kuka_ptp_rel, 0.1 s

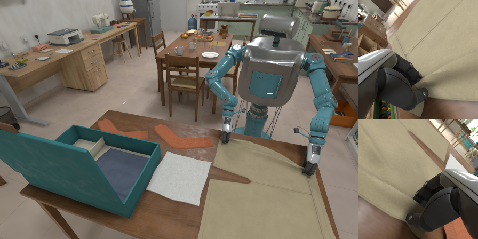R joints 81 20 -73 67 45 -61 41, 689 -109 815, 0 1 -100, 99 16 1, 17, tips 15 33 124, 21 63 124, 4 65 125. L joints 71 23 -39 53 30 -63 25, 734 293 815, 2 0 -100, -99 -15 -2, 5, tips 17 -41 121, 21 -60 123, 4 -61 124. Torso joints 218. Base. Camera 1548 43 1592, -70 -38 -60, -45 89 -2

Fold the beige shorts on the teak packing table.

R: PTP_REL {A1 0.01, A2 0.05, A3 0.01, A4 0.15, A5 -0.02, A6 -0.08, A7 0.07}
R: GRIP(0.0)
R: SET_thumb({thumb_x 0.6, thumb_y 4.7, thumb_z -2.3})
R: SET_index({index_x -0.5, index_y -2.8, index_z -1.3})
R: SET_middle({middle_x 0.0, middle_y -1.3, middle_z -0.6})
L: PTP_REL {A1 -0.03, A2 0.03, A3 0.00, A4 0.08, A5 0.00, A6 -0.03, A7 0.03}
L: GRIP(0.5)
L: SET_thumb({thumb_x 0.4, thumb_y -1.0, thumb_z -0.5})
L: SET_middle({middle_x 0.0, middle_y 1.5, middle_z -0.3})
